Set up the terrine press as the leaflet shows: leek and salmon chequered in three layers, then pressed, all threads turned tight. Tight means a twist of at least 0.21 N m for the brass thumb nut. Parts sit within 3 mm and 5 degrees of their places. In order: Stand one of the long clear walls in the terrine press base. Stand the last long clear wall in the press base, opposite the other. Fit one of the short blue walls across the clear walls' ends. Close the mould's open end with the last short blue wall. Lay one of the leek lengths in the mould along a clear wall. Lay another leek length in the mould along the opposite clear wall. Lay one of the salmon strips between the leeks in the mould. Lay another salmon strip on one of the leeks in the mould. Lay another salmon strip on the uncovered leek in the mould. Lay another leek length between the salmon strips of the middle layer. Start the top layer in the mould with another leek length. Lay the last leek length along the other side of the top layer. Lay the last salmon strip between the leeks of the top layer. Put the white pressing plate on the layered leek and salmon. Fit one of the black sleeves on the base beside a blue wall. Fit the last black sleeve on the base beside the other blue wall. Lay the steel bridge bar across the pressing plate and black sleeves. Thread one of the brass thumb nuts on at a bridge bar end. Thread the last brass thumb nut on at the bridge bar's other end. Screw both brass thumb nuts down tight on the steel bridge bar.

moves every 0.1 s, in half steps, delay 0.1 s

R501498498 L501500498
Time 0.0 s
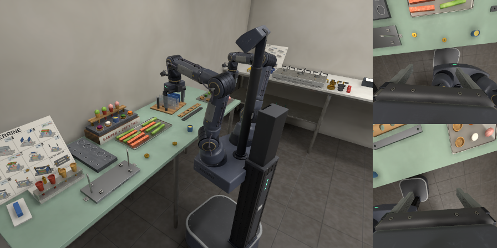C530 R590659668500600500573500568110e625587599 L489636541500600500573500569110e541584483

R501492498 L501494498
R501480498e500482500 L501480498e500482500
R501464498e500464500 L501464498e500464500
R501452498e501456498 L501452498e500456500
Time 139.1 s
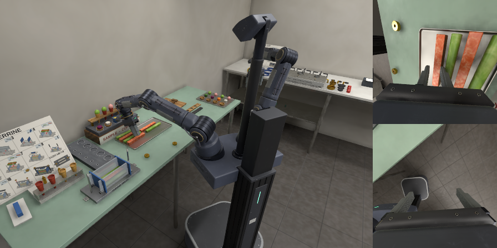C530 R627645645500600500590500544110e640574568 L425712576539588474427547550026e454630541

L499500502
L497500503
L495498503
L496498501501500503500
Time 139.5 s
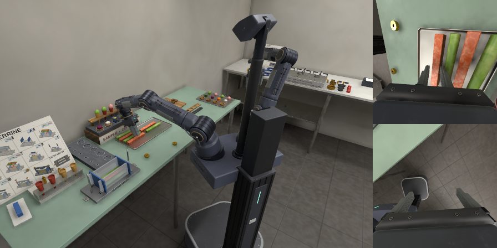C530 R627645645500600500590500544110e640574568 L424712577539588474427547550026e453631541

L501500498507500511500
L506502496514500522500e504440463
L508504494518500527500
L505504497518500527500
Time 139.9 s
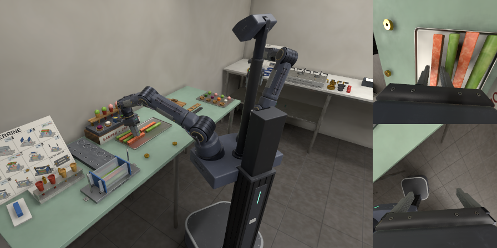C530 R627645645500600500590500544110e640574568 L424713576527595482422532553026e455620535

L503504499518500527500
L501504498518500527500
L501502496518500527500
L503502499517500525500
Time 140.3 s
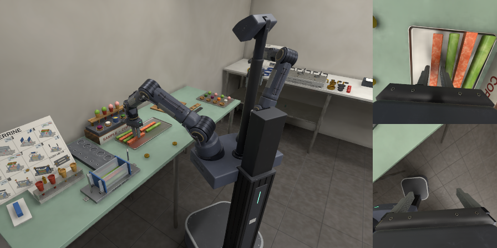C530 R627645645500600500590500544110e640574569 L425714576507600495418508556026e458609529

L502504501512500515500
L503506499
L501506498
L501504498
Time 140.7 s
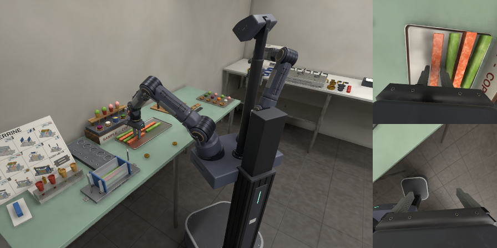C530 R627645645500600500590500544110e640574569 L425716576500600500417500556026e459606527

L501502498
hold
L501498498500500500474
hold
hold
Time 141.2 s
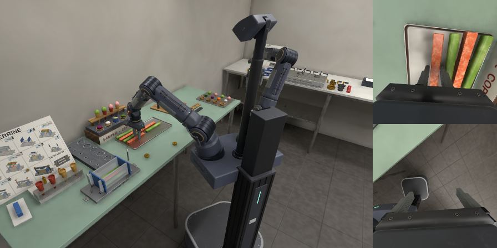C530 R627645645500600500590500544110e640574569 L425716576500600500417500556026e459607527

hold
hold
hold
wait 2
L502486501
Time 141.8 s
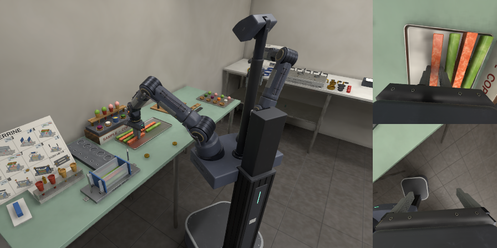C530 R627645645500600500590500544110e640574569 L425716576500600500417500556020e459607527

L501470498
L501442492
L499424478
L495430452501500503500
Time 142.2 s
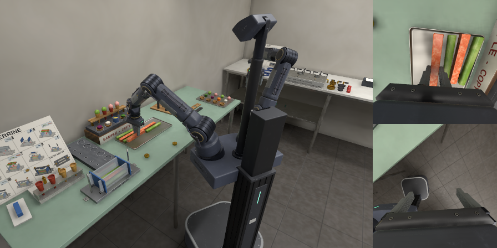C530 R627645645500600500590500544110e640574569 L424705574500600501417500556020e463600524

L490446423e523458438
L487460407501500503500e522464434
L485466405503500503500
L485468400503500503500
